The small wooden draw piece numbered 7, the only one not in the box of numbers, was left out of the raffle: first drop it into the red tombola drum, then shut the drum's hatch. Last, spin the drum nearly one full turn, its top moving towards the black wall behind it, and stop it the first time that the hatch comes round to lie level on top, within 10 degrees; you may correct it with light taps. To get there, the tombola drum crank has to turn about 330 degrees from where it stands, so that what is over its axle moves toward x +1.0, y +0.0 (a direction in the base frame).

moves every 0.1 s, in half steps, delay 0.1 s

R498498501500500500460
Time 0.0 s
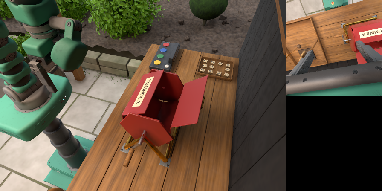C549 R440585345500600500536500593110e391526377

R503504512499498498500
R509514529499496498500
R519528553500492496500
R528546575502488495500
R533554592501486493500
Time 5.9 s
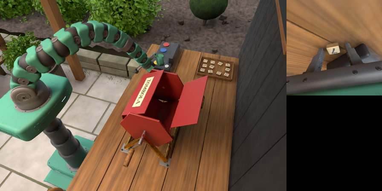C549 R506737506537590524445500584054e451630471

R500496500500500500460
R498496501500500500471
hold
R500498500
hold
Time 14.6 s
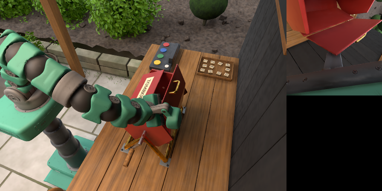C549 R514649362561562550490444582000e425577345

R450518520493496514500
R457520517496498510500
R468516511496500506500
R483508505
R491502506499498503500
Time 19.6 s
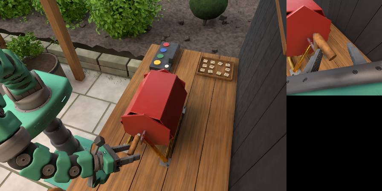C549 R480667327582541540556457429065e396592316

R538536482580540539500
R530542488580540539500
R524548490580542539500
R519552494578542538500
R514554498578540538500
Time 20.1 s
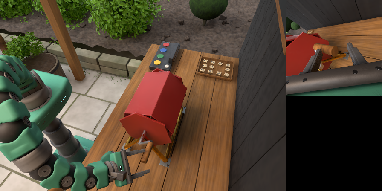C549 R492678321582540540518548414065e408602314

R510562503578540538500
R508568503576538538500
R504570505570536534500
R503574507562532531500
R497572510554528528500
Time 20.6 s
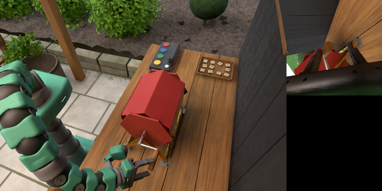C549 R495695322583540539470591470065e414616312

R490562513547524524500
R478552515541520520500
R470540516533516517500
R466530516519510510500
R464522517506504504500
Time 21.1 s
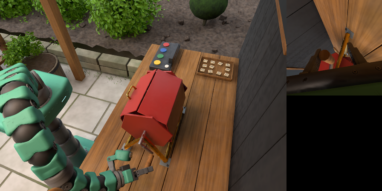C549 R491711325583540539450584519065e415629310

R465514514
R468508511
R471504509
R472502511
R476500510
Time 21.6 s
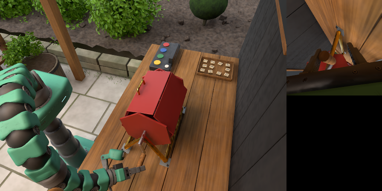C549 R483715329583541539449583522065e409632309

R480498508
Re500498500
hold
hold
hold
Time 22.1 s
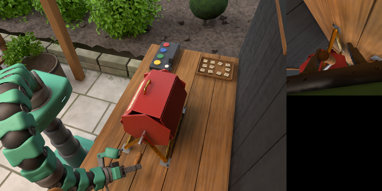C549 R479716330583541539449583522065e407631308

R490490497500500500540
R481482497500500500540
R470470495500500500540
R461460494500500500529
R449452497
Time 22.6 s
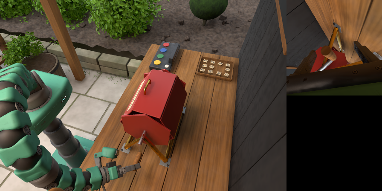C549 R475712329583541539449583521105e403628307

R443446504
R441444509
R445450514
R458460513
R473474509
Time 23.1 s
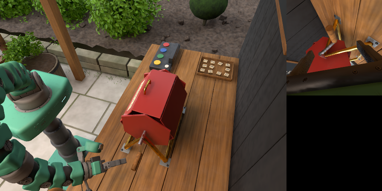C549 R462701330583541538449583522110e387615307

R487486505
Re507494501
hold
hold
hold
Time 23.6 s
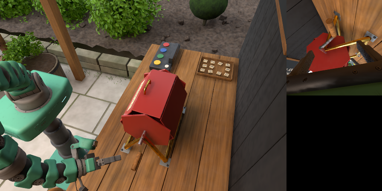C549 R457696332583541539448583521110e385611308

hold
hold
hold
hold
hold
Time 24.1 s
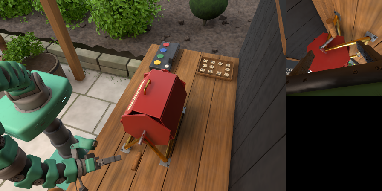C549 R457696332583541539449583522110e385611308

hold
hold
hold
hold
hold
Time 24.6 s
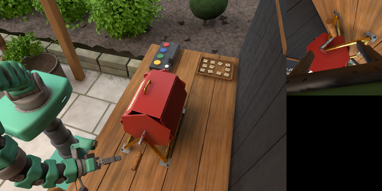C549 R457696332583541539449583522110e385611308

done
